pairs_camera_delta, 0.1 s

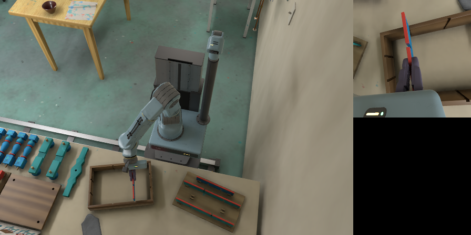R -222 307 1516, 7 97 22, -99 8 -7, 5. Base. Camera 1554, 1 -53 -85

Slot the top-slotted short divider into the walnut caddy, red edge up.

position x=+0 y=+5 z=+8 rotation rx=-0.1 ry=+0.0 rz=+0.0 grip=-5 | base forward=+0 left=+0 turn_left=+0.0
